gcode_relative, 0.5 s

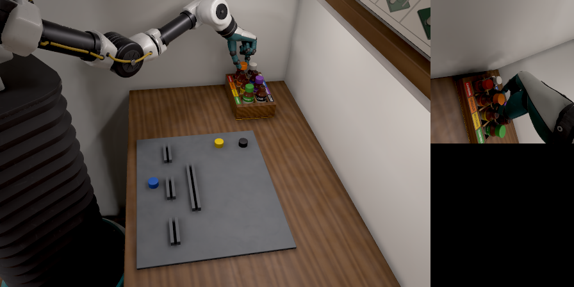R 688 -275 142, -1 -30 -95, 100 -3 0, 12, tips 16 28 124, 15 64 126, 7 45 62, -10 43 56, -22 42 51. Base. Camera -173 -906 735, 56 48 -67, 67 -74 3

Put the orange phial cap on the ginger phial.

G91 G1 X1.5 Y-0.9 Z-15.3 A0.0 B0.0 C0.0 S0.0
